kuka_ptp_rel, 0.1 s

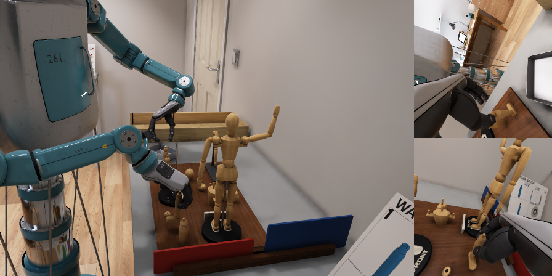R joints 12 13 -42 99 -8 -64 66, 432 -50 877, 6 30 -95, 98 -21 0, 11, tips 16 34 124, 24 62 125, 6 59 125. L joints 10 58 -29 93 101 -85 -150, 291 308 904, 24 -42 -87, 87 50 0, 34, tips 15 -22 124, 24 -71 125, 6 -71 125. Torso joints 439. Base. Camera 585 -727 1333, -12 92 -36, 99 15 6

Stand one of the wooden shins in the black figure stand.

R: PTP_REL {A1 0.64, A2 1.01, A3 -0.92, A4 0.83, A5 2.99, A6 1.10, A7 -2.60}
R: GRIP(0.0)
L: PTP_REL {A1 0.09, A2 -0.06, A3 -0.04, A4 -0.06, A5 -0.04, A6 -0.05, A7 0.04}
L: GRIP(34.2)
